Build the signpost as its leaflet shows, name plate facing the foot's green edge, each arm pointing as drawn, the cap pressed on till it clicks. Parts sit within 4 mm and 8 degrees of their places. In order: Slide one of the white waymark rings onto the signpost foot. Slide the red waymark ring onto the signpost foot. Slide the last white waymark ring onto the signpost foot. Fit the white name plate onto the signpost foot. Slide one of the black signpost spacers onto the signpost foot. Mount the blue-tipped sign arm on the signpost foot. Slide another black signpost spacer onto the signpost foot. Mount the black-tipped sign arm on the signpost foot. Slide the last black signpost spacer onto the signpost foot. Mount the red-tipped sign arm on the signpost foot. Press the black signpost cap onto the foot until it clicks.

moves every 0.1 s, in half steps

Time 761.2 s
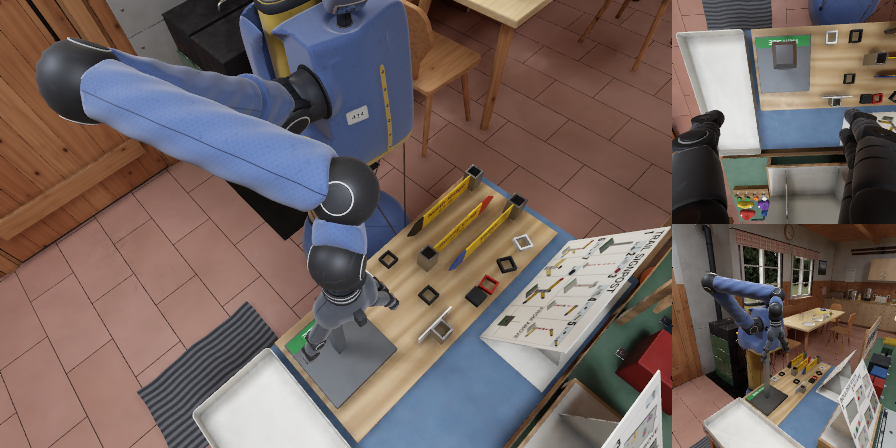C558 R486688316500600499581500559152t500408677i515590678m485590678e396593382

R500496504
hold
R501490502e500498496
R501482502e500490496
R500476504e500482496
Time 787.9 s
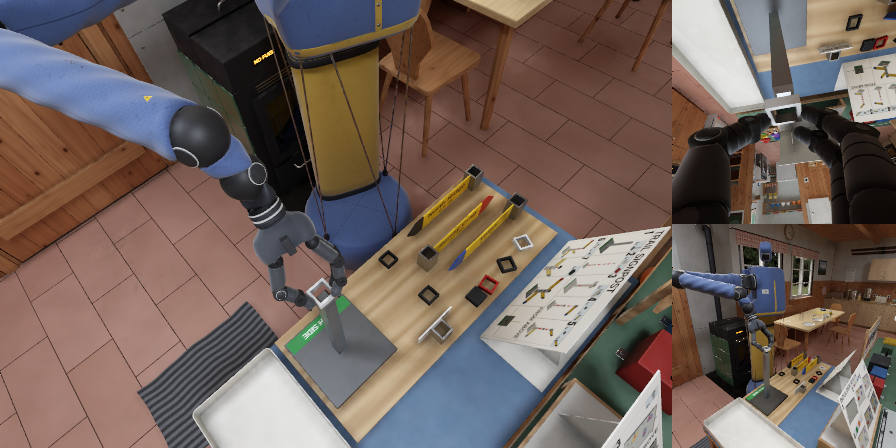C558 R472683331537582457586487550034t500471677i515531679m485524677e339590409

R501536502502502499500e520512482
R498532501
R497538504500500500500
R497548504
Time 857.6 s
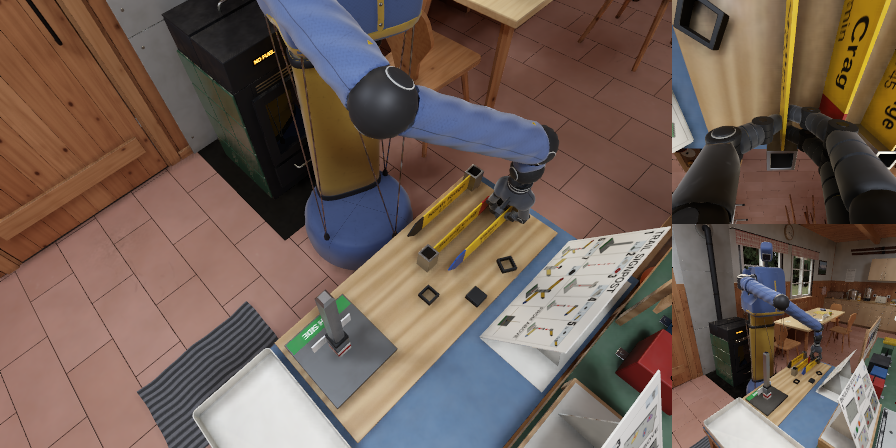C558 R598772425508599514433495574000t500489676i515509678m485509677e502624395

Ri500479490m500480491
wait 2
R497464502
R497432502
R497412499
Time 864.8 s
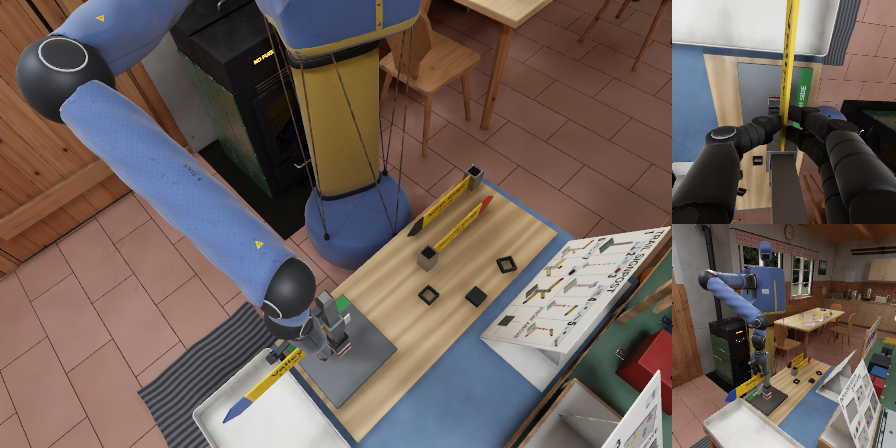C558 R461729322501599515432489573000t500489676i515509678m485509677e391588380

R496576500
R496558500
R496540500t500519490i500482491m500486494
R496518500t500507497i500494497m500495498
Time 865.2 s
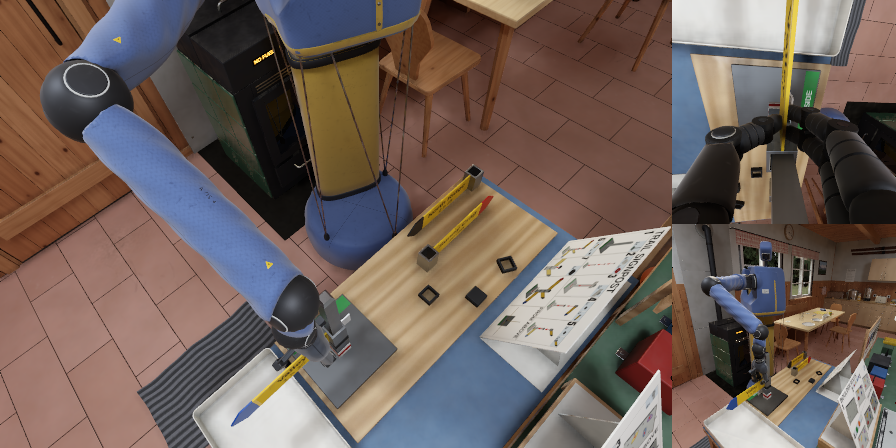C558 R461742322501599515432490573000t500488676i515509678m485509677e393597379

Rt500499500i500501500m500501500
R496496500t500498500i500502500m500502500
R496496500500500500500t500497500i500503500m500503500
Rt500497500i500504500m500504500
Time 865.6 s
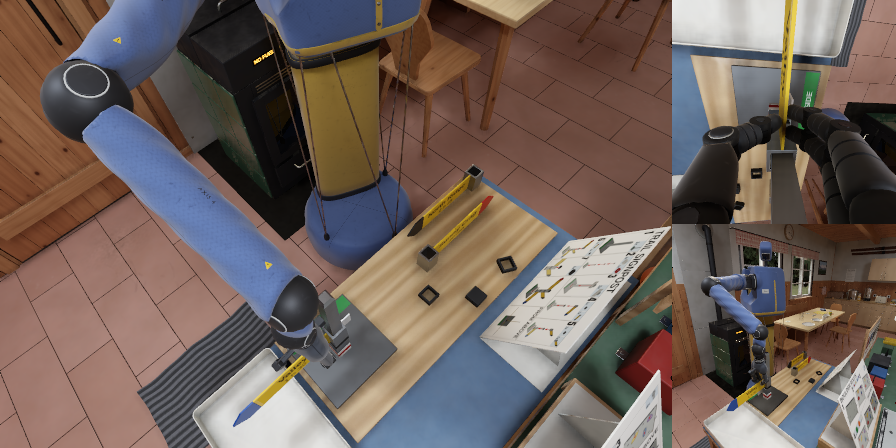C558 R461741322501599515433490573004t500485676i515512678m485512677e393598379

Rt500494500i500507500m500506500
Rt500496500m500506500
Rt500497500m500504501
hold
hold
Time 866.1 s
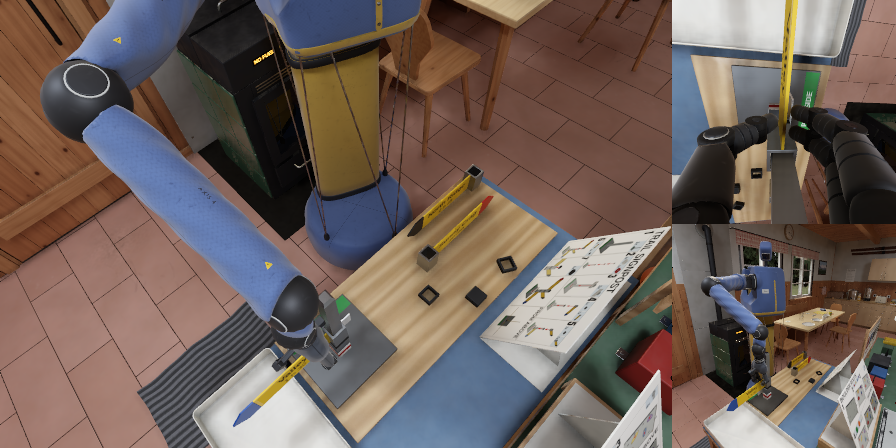C558 R461741322501599515432490573015t500480676i515518678m485518678e393597379

hold
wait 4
R491468496t500498501i500502500m500502500
R490442487t500496501i500504500m500504500
R518452471503502496500t500496500
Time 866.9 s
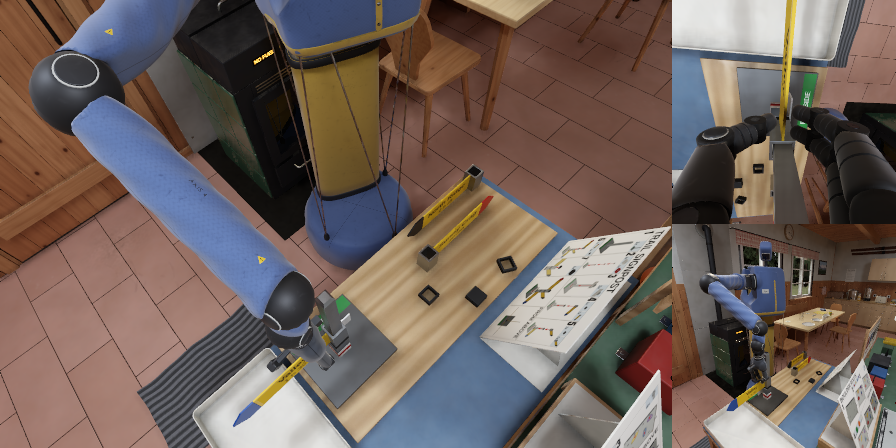C558 R461733319502599514433490573020t500478677i515520678m485520678e392594379

R550484458506504494500i500503500m500503500
R571506446508506493500t500497500i500503500m500503500
R579518444508506493500t500497500i500504500m500504500
R581520448507506492500t500497500
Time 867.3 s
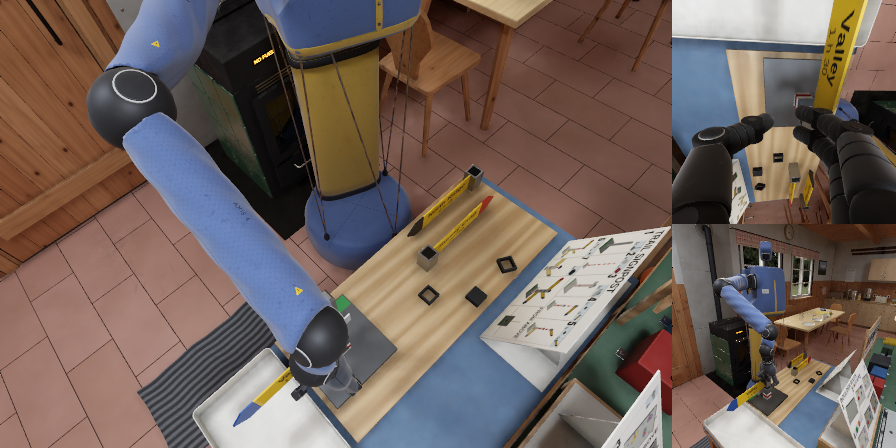C558 R477735307507598521435489575027t500474677i515524678m485524678e411599375

R582522454507506492500t500497500i500503500m500503500
R582524465507508492500t500497500i500503500m500503500
R583528481507508492500t500497500e662574510
R582532499508508489500t500496500i500504500m500504500
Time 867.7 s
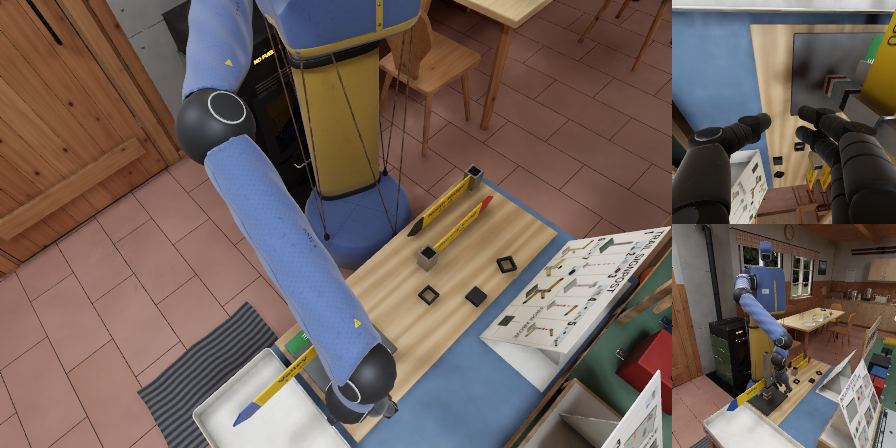C558 R496741300515595527438488578034t500471677i515527678m485527678e438610374

R586532514508508489500
R578536536508508489500t500496500i500504500m500504500
R572538558508508489500
R553538573506508490500t500497500i500504500m500503500
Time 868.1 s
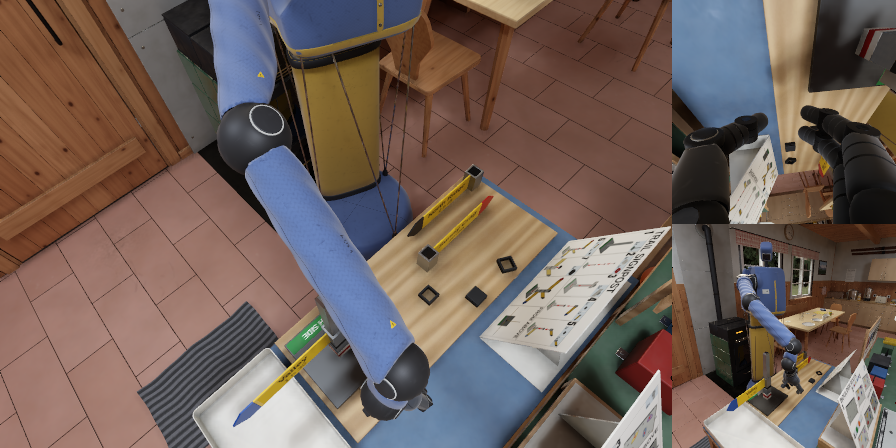C558 R515748308524592532442488580042t500467677i515531678m485531678e450620377

R545536585506508490500m500503500
R534532589506506490500t500497500i500503500m500503500
R529530596504506491500m500503500
R527528597505506493500t500497500i500502500
